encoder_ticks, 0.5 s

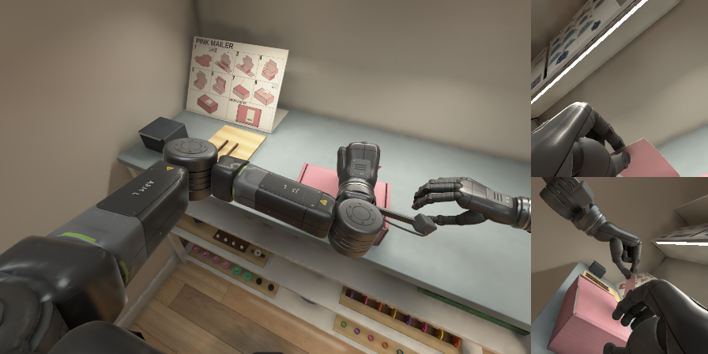R joints 56 52 -58 80 142 -59 -82, 504 -171 980, 10 61 -79, 12 78 62, 30, tips 15 24 124, 21 69 126, 4 69 125, -12 70 122, -27 72 109. L joints 75 15 -93 109 -14 -100 97, 537 -16 1045, 76 1 -65, -64 -12 -76, 0, tips 16 -43 123, 17 -52 125, 7 -45 63, -10 -43 56, -22 -42 51. Torso joints 318. Base. Head 23 44. Camera 80 28 1411, 65 28 -71, 38 -92 -1
2688,2638,1385,2963,3664,1377,1116,30,15,24,124,21,69,126,4,69,125,-12,70,122,-27,72,109,2899,2219,991,3291,1890,915,3154,0,16,-43,123,17,-52,125,7,-45,63,-10,-43,56,-22,-42,51,318,0,0,2048,2306,2549

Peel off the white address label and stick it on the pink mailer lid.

2688,2637,1385,2962,3664,1376,1115,30,15,24,124,21,70,125,4,69,125,-12,70,122,-27,72,109,2899,2222,991,3293,1890,918,3155,0,18,-58,117,21,-30,115,7,-45,63,-10,-42,56,-21,-41,52,318,0,0,2048,2306,2549
